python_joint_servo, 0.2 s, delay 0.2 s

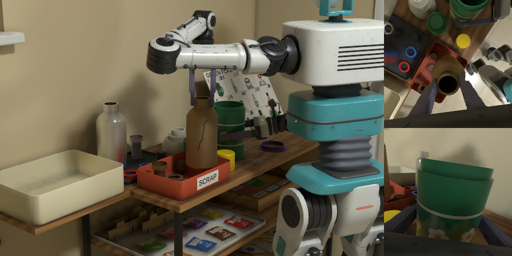R joints 42 19 -86 87 -63 -9 -70, 470 174 94, 44 88 -18, 89 -45 0, 123. L joints 129 88 -109 136 105 -102 27, 283 341 265, 0 1 -100, -38 -92 -1, 51. Torso joints 398. Base. Camera -1477 1136 725, 88 -38 -27, -40 -92 0
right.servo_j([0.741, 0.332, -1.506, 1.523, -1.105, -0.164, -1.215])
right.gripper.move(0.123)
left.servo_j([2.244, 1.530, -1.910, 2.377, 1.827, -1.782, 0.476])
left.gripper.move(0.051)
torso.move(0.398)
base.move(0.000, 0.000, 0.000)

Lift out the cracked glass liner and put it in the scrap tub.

right.servo_j([0.743, 0.332, -1.508, 1.523, -1.102, -0.164, -1.215])
right.gripper.move(0.113)
left.servo_j([2.139, 1.575, -1.967, 2.418, 1.698, -1.689, 0.460])
left.gripper.move(0.041)
